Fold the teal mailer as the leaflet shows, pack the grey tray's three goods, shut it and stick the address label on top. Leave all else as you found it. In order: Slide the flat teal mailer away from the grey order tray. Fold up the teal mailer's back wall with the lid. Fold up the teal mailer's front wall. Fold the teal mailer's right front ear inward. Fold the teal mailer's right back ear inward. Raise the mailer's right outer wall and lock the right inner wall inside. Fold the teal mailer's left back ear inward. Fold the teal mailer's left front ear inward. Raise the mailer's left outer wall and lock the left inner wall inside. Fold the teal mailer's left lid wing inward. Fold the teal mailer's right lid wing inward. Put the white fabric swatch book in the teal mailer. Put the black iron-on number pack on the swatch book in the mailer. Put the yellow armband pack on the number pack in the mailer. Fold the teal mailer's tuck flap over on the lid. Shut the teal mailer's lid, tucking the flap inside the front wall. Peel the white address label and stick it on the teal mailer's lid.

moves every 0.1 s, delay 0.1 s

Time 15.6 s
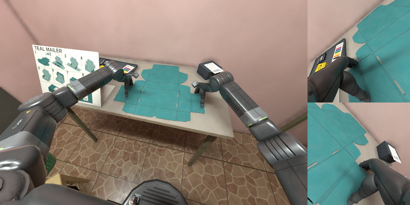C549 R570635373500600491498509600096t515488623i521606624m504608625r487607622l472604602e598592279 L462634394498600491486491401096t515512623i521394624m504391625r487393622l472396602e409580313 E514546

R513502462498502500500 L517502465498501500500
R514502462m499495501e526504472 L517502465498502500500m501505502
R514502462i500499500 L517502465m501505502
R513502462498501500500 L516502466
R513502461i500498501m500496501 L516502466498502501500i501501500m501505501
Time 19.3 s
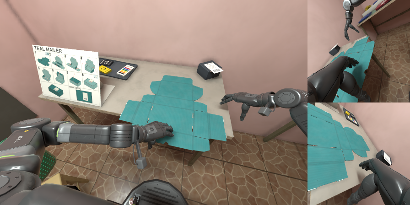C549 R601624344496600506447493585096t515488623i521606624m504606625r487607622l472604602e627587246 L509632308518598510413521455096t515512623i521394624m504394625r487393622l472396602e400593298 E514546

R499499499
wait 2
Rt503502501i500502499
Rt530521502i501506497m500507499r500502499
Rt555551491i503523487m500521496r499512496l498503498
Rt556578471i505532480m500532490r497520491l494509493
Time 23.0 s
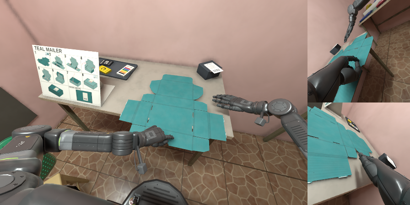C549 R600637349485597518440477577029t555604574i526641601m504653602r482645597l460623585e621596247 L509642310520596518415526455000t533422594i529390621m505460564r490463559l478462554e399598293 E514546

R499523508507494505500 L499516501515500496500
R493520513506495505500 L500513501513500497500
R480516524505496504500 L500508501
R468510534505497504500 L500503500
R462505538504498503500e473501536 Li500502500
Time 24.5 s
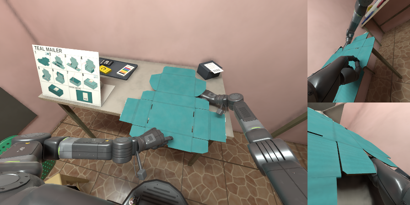C549 R571650380470591529436458564029t555604574i526641600m504653602r482645597l460623585e591597279 L509643310521595524415530456000t533422594i529393622m505460564r490463559l478462554e399600290 E514546

L509483512491491500500
L514488520497486498500i500499500
L519492526501483497500
L521493528503481497500
L521494529504481496500
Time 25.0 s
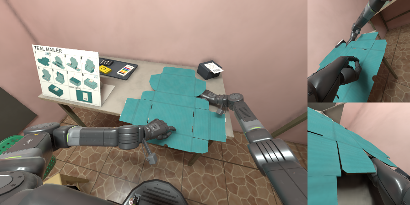C549 R571650380470591530436458564029t555604574i526641600m504653602r482645597l460623585e591598279 L514636317519597516424525440000t533422594i529390622m505460564r490463559l478462554e407601297 E514546

L521496529504481496500
R500498499 L519502530506482495500e532519500
Ri500500499 L518509532508483495500e530518497
L514516527508486495500
Ri500500499 L508520515
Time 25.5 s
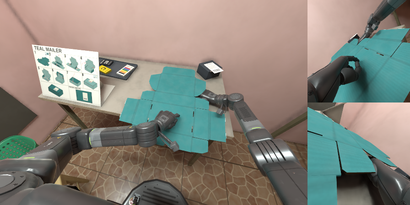C549 R571650380470591530436458564028t555604574i526641601m504653602r482645597l460623585e591598279 L523636332519594529447534422000t533422594i529390622m505460564r490463559l478462554e422610298 E514546

Ri500504495 L501521503
L498518497
Rt499501500i501505493 L497517496
Ri501505494 L497517496
R498497502502501501500i501504494 L497519496
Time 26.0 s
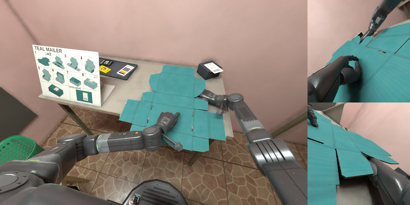C549 R572650380470591530436458564028t555604574i526640601m504653602r482645597l460623585e591598280 L525643336521591535454541421000t533421594i529384619m505460564r490463559l478462554e424615294 E514546

R496496507504503503500t500500499i501504494 L497522496t500503503i501507503
R491491509506502506500t501500500i500503495 L497522496t500504505i501508503
R484482508506497507500i500503494 L497521497t500505506
R477474504506491506500i500503494 Lt500508509i501513505
R471469500505486505500i500501498 Lt500509511i502516507
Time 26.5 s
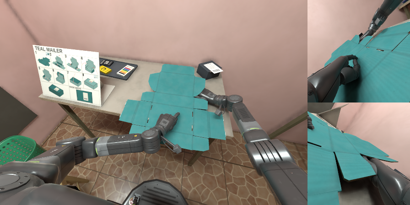C549 R569648382464586536440449562029t555604574i527643598m504653602r482645597l460623585e589599281 L525645336523590537455543422000t532415586i528378615m505459563r490463559l478462554e423616292 E514546

R471472496503485503500i500500499 Lt500510512i502518508m500501501
R475479493501486501500i500499500 Lt500511513i502520508m500502501
R480486491500487500500i500499500 Lt500513514i501521508
R481489490500487499500 Lt500513515i501521508
R484492491500490499500i501504495 Lt500512514i501521507
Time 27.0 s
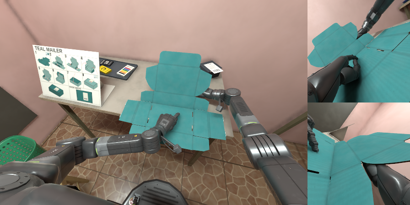C549 R556636380452582531431443545028t555604574i526640601m504653602r483645597l460623585e587595284 L525645336523590537456543422000t532416587i529382617m505460563r490463559l478462554e423616292 E514546

Rt501500500 Lt500513514i500520506
R498499498t502499499 Lt500514515i500521506
R501500500500500500500i500503496 Lt500515516
R501500500t507498499 Lt500516516i499521506
R501500498500499500500t504499499i499500500 Lt500517517i499522506
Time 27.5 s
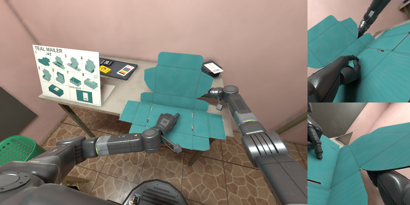C549 R552634378450582526427443538028t554604575i527641600m504653602r483645597l460623585e586594285 L525644336523590536456543422000t532417588i530387620m505461563r490463559l478462554e424616292 E514546

R496499489500494499500 Lt500518518i499522506
R491499477500489498500 Lt500519518i498523506m500500501
R490503468499490497500t502500499i501500499e518519478 Lt500520519i498523506m500499501
R492508464499494497500t504498499e523525467 Lt500520519i498523506m500499500
R495513463498498494500t506497500 Lt500521519i498523506
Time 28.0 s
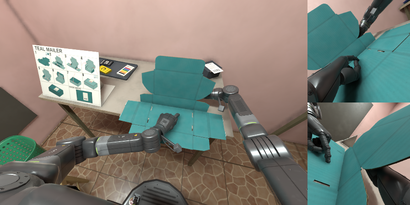C549 R549634371449584521423445531026t552605574i526639602m504653602r483645597l460623585e589598281 L525644336524590537456544422000t532419590i530389621m505461564r490463559l478462554e424616292 E514546

R497515466497500491500t508496500
R500518470496502488500t507497500i500506493 Lt500521518
R501519473495504487500t509496501
R502520477495505488500t509496501 Li498522505
R502519481496505489500t503498502
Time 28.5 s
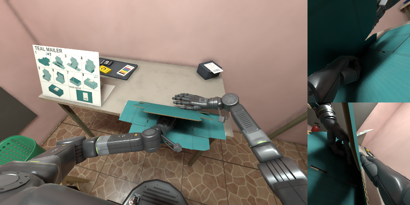C549 R549641355462591515416459535027t556604572i526640602m504653602r483645597l460623585e599606267 L525644337524590537456544422000t532420592i529390622m505460564r490463559l478462554e424616293 E514546

R500517487t509496503
R499512494500500496500t509495504
R497502507503496503500t509495504
R497492519507493508500t508495505 Lt500520516i497521504
R501483529509493512500t510493505
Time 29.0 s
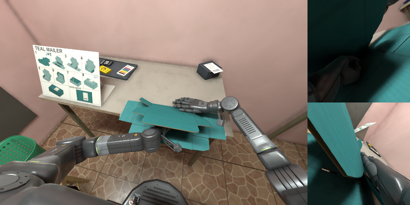C549 R549643352467594512416465541025t552607570i526641601m504653602r483645597l460623585e602606264 L525643337524590537456544422000t532420592i529391622m505460564r490463559l478462554e424616293 E514546

R507478534509495514500t508493506
R518480536506498512500t506494504 Lt501519516
R527484536504499508500t504497502 Li498520504
R532490530503503504500t500499501
R531496521502506502500t498501501 Lt501518516
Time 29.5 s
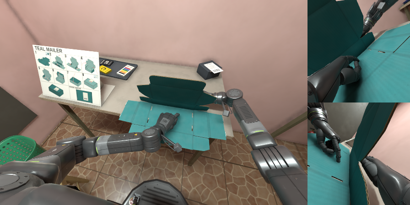C549 R554635366449584519422446531033t561599578i526641601m504653602r483645597l460623585e593599278 L525643336524590536456543422000t532421591i529391622m505460564r490463559l478462554e424616293 E514546

R531501514501510501500t499501499 Li497519504
R531502512501513501500t496503497
R531503508500513501500t496504497
R532504504500512500500t499502498 Lt501517515
R532504501500510500500t498502499 L496517496e501499502
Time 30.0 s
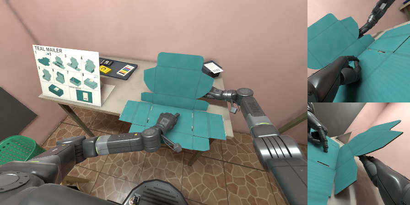C549 R569635374450582528429443541030t558602576i526641601m504653602r483645597l460623585e593594281 L525643336524590536456543422000t532421591i529391621m505460564r490463559l478462554e424616293 E514546

R532504499501510500500 L497506498e503496506
R532498491499506498500t501500499 L498496499i498519505e504494509
R533487479495499494500t501500500 L499488500e504494510
R534477469493498491500t499501500e539495470 L496487501498505505500t501510509
R535475462492503490500 L492489502498512506500t501504504i498510501
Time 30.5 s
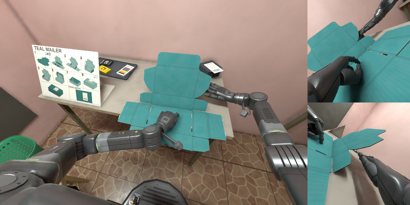C549 R584634370456584532432446550029t558603574i526641601m504653602r483645597l460623585e601595274 L525640336521592534454540421000t533433602i528402625m505460564r490463559l478462554e424614295 E514546

R530479457493508490500 L489491503497518507500t500490493i499503500
R521483454494508492500 L488493503497520506500t499486489i501489498
R507491451495506494500 L489493505497520506500t499487490i502485497
R496499447496503496500 L489493505496520506500i502487497
R487506444497502497500 L490493506496519506500i501490497
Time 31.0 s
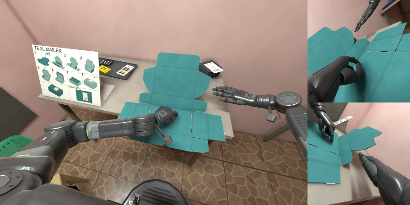C549 R597626350472593525430462561028t556604574i526641601m504653602r483645597l460623585e620595250 L521637338519595525432532434000t533425597i527401625m505460564r490463559l478462554e415602303 E514546

R484508442497501497500e520492442 L490493506496519506500t500499499i501493498
R481508443498501498500e518487445 L492493506497520506500
R478509444498500499500e515483449 L492493507497520506500
R473511449499499500500 L493494507496520506500
R469511454500498500500 L494494507496519506500
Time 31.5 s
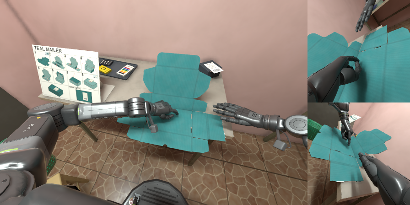C549 R590630324477595522431468565028t556604574i526641600m504653602r483645597l460623585e629591224 L517634341515598515411520458000t533422595i529391622m505460564r490463559l478462554e410586311 E514546

R464512456500497500500 L495494507496519506500e505468515
R463513457500497501500 L495494507496519506500
R462513457500497501500 L496493507497520506500
R462513457500497501500 L497494506497520506500
R462513457501496501500 L499494506497520506500
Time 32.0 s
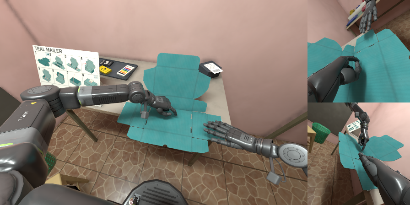C549 R575636303475595521429467562028t556604574i526641600m504653602r483645597l460623585e632585209 L514632344508599506401509487000t533422595i529390622m505460564r490463559l478462554e413573318 E514546

R462513457501496501500 L500495506496520506500
R462513457501497501500 L500495505497515504500
R463512458500497501500 L500497502498508502500
R472509469
R484504484
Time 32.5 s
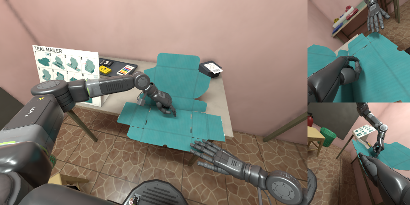C549 R557642283473594521426466558028t556604574i526641600m504653602r483645597l460623585e632581201 L514630347502600500401502512000t533422595i529390622m505460564r490463559l478462554e419572321 E514546

hold
hold
hold
hold
hold
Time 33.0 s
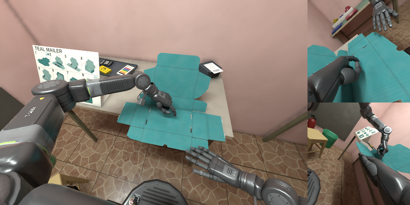C549 R553644279472594521425466557028t556604574i526641600m504653602r483645597l460623585e631581200 L514630347501600500401501513000t533422595i529390622m505460564r490463559l478462554e420572321 E514546

R499500500
hold
R500501500
R500500500
hold
hold
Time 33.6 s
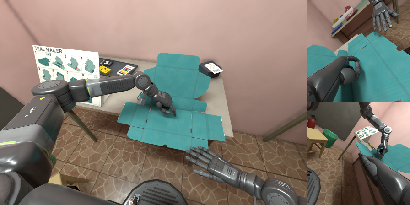C549 R553644279472594521425466557028t556604574i526641600m504653602r483645597l460623585e631582200 L514630347501600500401501513000t533422595i529390622m505460564r490463559l478462554e420572321 E514546

hold
Lt499509511i498500501m500501507r500501502
Lt496531525i496502501m500496530r500503517l502505507
Lt490568530i493504502m499473553r498484551l501500533
Lt485576519i494504502m499441552r497448560l497472552
Lt487555506m499445531r498435543l491433540
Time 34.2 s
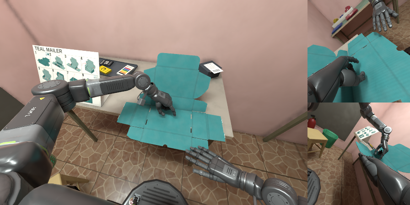C549 R553644279472594521425466557028t556604574i526641600m504653602r483645597l460623585e631582200 L514630347501600500401501513030t527466625i524393623m505449607r490461595l481467575e420572321 E514546

Lt491531496m500465508r499450514l492435516
Lt496514496m500481499r500478500l498461497
Lr500488498l500486494
Lr500492499
Lt500501500m500498500r500494499
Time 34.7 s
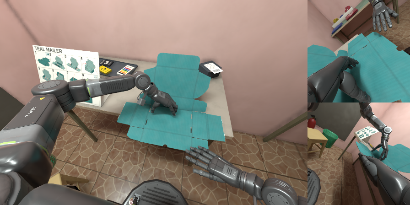C549 R553644279472594521425466557028t556604574i526641600m504653602r483645597l460623585e631582200 L514630347501600500401501513096t515512623i521394624m504395625r488397622l472399604e420572321 E514546

hold
hold
R482508492501499501500 L492509500500498501500
R464516484502498502500 L486519499501497501500
R451523479 L484522499501498503500
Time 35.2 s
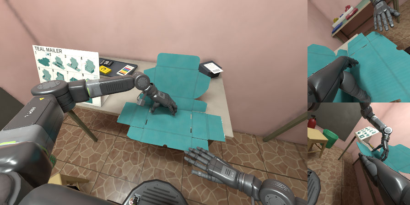C549 R550646278472594521425465556028t556604574i526641600m504653602r483645597l460623585e630583200 L513632347501600500401501511096t515512623i521394624m504394625r488393621l472397603e419572321 E514546

R452525482501498501500 L488516499501499504500
R459533491501499501500 L492512501500500506500
R466539502 L493516500500500507500e505498503
R472532520 L494516501m499506502
R476519535 L495516500m499508504
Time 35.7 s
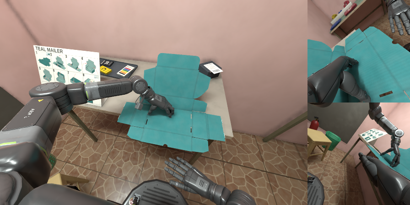C549 R530661274469593522425462554028t556604574i526641600m504653602r483645597l460623585e615605195 L510636348498600502400498510096t515512623i521394624m505388622r488393621l472397603e418573321 E514546

R482510548 Lm499510504
R487505549 Lm498512505
R492486530 Lm498513505
R496465507499500499500 Lm498514506
R500452496 Li500502501m498515506
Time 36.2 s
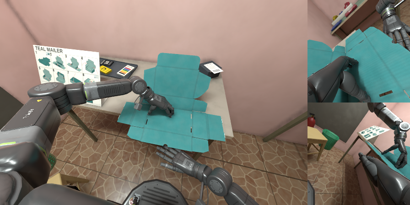C549 R523662291469593522425462554028t556604574i526641600m504653602r483645597l460623585e604619208 L510636347500600502401500510096t515512623i521393624m505388623r488393621l472397603e417573320 E514546

R502453502499500498500 Lm498516505
R504458512e500503514 Li500501500m498517505
R504465518499500498500 Li500499500m498518505
R506473522499500498500 Lm498518505
R506478525498500497500l498503497 Lm498519504
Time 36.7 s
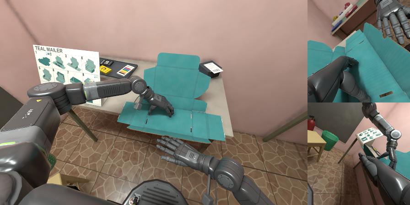C549 R524643293472594519423466555028t556604574i526641600m504653602r483645597l462620589e604619212 L510635347501600502401500510096t515512623i521394624m505389625r488393621l472397603e417573320 E514546

R507484527498500497500l497504496 Lm498520504
R507490529498500497500l496505494
R507497529498501497500l495506492 Lm498521503
R507502529498501496500l495504494 Lm498521503
R507507527498501497500l495502495 Lm498522503
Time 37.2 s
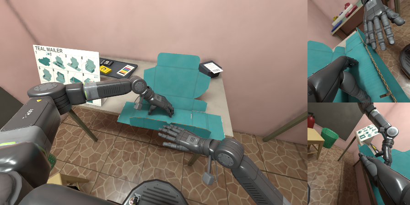C549 R527638304477596516422472556028t556604574i526641600m504653602r483645597l463623585e604620226 L510635347501600502401500510096t515512623i521394624m504390625r488393621l472397603e417573321 E514546

R506511524498500498500l494502496 Lm498522503
R505514520 Lm499522503
R504514516l495499500 Lm499523503
R502510511l494501496
R502505504r499499502l494498500 Lm500523503
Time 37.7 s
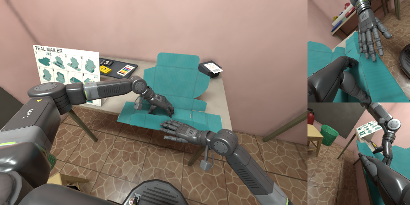C549 R529641313479597516421474555028t556604574i526641600m504653602r483645597l462624585e603620233 L510635348501600502401500510096t515512623i521394624m503392625r488393621l472397603e417573321 E514546

R499497493498502500500l493500496
R497489482498502501500l493498500
R494489471499501503500r499500500l494499497 Lm501523503
R492495464501501504500l496500497 Lm501523504
R490506463502501505500r500501499l498500498
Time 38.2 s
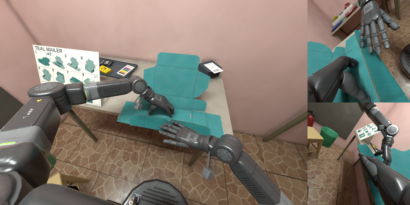C549 R527638305477596517422472555028t556604574i526641600m504653602r482644598l456623582e604620228 L510635347501600502401500510096t515512623i521394624m503392624r488393621l472397603e417573320 E514546

R494512466502500505500l498500500e502497457 Lm501524504
R512506470500498501500e518484466
R533495474498496497500l504500504e536467475
R547486477496495495500l506499504e548453483
R550485477495495494500 Lm501525503
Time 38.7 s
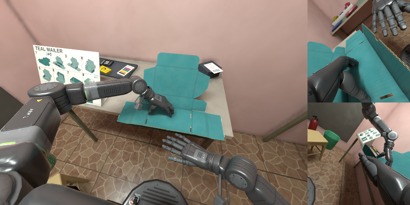C549 R533639290475595518421469553028t556604574i526641600m504653602r482645597l456624582e611614212 L510635348501600502400500510096t515512623i521394624m503392625r488393621l472397603e417573321 E514546

R550485477495495494500
R547486478496495494500
R531490486497496496500 Lm501524502
R514495495
hold
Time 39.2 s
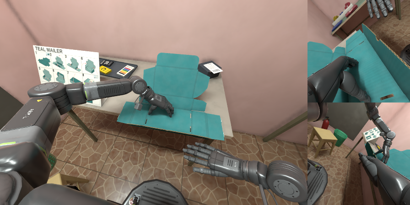C549 R553633279482598511415479548028t556604574i526641600m504653602r482645597l460623585e630586205 L510635348500600502400500510096t515512623i521394624m503393625r488393621l472397603e417573321 E514546

hold
Lm502524502
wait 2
R498500503
L491517499
hold
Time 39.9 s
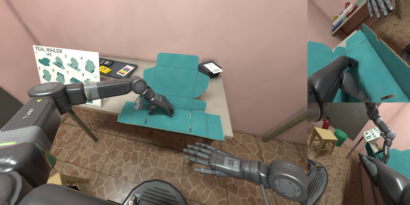C549 R553633280482598511415479548028t556604574i526641600m504653602r482645597l460623585e630586205 L510635348500600502400500510096t515512623i521394624m504394625r488393621l472397603e417573320 E514546

hold
Ri501503496 Lm501524503
Rt500498503i501501499m500491508r500499501
Rt499491510i502492508m500448525r502472519l501492507
Rt493484516i503483514m500401505r505419517l506455520
Rt483480516i503479516m501400457r507397477l515421499
Rt479483510i501478513m502441441r506425441l516426464
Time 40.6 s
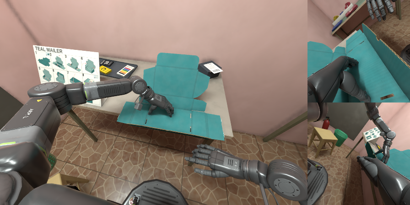C549 R553633280482598510415479548000t551592587i529629611m504575622r485589620l462595602e630586205 L510635348500600502400500510096t515512623i521394624m504393625r488393621l472397603e417573320 E514546

Rt484492503i500485508m501485456r503471445l520462454
Rt494496501i499490504 Lm501525502
Rt499497502m500500495l499500488
R501500505r500501498l499501496
R512499517499498498500t500498501l500501497
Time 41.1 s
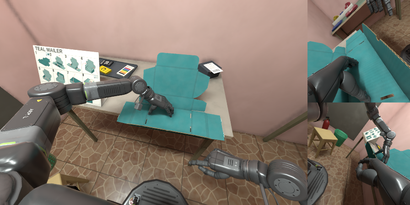C549 R553633280482598510415479548000t533580594i529609621m506540565r490537559l478537556e630586205 L510635348500600502400500510096t515512623i521394624m504393625r488393621l472397603e417573320 E514546

R523498530498495496500
R531497540497493495500
R532497542497493495500
R533497542497493494500
R531497540498493494500
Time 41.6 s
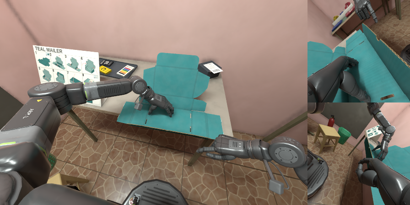C549 R565632294487599506410486541000t533578595i529609621m506540564r490538558l478538555e629591215 L510635348500600502400500510096t515512623i521394624m504393625r488393621l472397603e417573320 E514546

R526494537498495496500
R519490535499496498500 Lm500525502
R509488535500495499500
R501488538500493499500
R491490538500492500500
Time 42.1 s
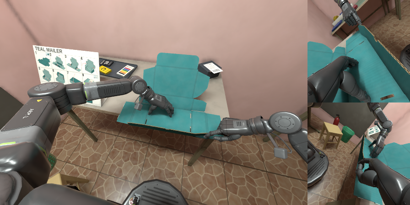C549 R575629311491600503406491533000t533578595i529609621m506540564r490538558l478538555e626595231 L510635348500600502400500510096t515512623i521394624m504394625r488393621l472397603e416573320 E514546

R484492537500492500500
R478497531500492500500i499501500
R475501526500492499500 Lm501525503
R473506520500493499500
R472508515500493500500i499502500
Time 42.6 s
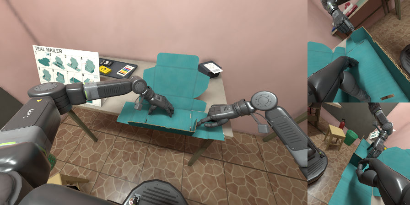C549 R568627324491600502403491521000t533578595i529608622m506540564r490538558l478538555e618598251 L510635347501600502401500510096t515512623i521394624m504394625r488393621l472397603e417573320 E514546

R472508508500493500500
R474506502501493500500i500503499
R477506496501495500500
R482505494500497500500i501503499
R496501499500500500500i501502499
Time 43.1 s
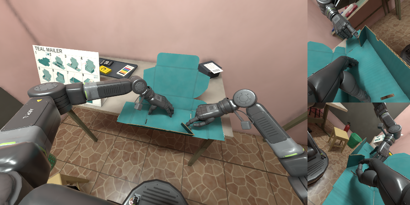C549 R555630327491600501401491509000t533578595i528610621m506540564r490538558l478538555e612601258 L510635347501600502400500510096t515512623i521394624m504393625r488393621l472397603e417573320 E514546

R511496505500503500500
R525492505500506500500i501502499
R531490499499508500500i501500500
R534490489500509500500
R534491484500510500500i500498501 Lm500526502
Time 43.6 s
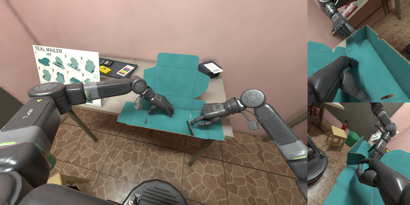C549 R564628327491600502402491517000t533578595i529612621m506540564r490538558l478538555e614599256 L510635347501600502400500510096t515512623i521394624m504393625r488393621l472397603e417573320 E514546

R541496491501512504500
R548500505502514507500
R550504519503515510500
R544505528503514510500
R536506538504512509500
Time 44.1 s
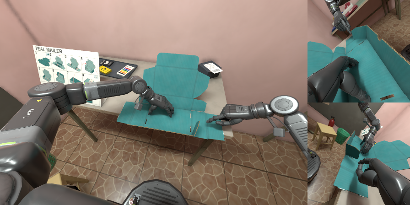C549 R584627327482598507409481536000t533578595i529610622m506540564r490538558l478538555e622597244 L510635348501600502400500510096t515512623i521394624m504394625r488393621l472397603e417573320 E514546

R528507546504510508500
R522509551504509507500
R517510552504508506500
R506513552503506504500
R491516550
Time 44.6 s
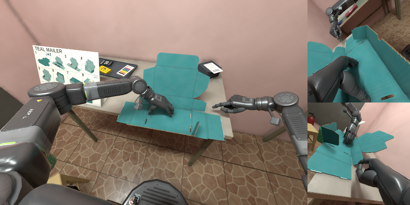C549 R596631349471594517419466548000t533578595i529610622m506540564r490538558l478538555e615598256 L510635347501600502401500510096t515512623i521394624m504394625r488393621l472397603e416573320 E514546

R471517538
R458513523
R467502498500501498500 Lm500525503
R483490480499503497500e517513469
R492482467497508495500e529509456
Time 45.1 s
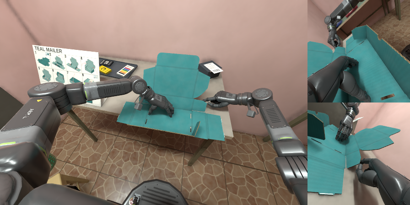C549 R585636359471594518420466550000t533578595i529610622m506540564r490538558l478538555e606598268 L510635347501600502401501510096t515512623i521394624m504393625r488393621l472397603e417573320 E514546

R486480463494512493500i500501499
R475479464492515491500
R467480469491516490500i501500499
R461485476492517492500i501500500
R460491481492518493500
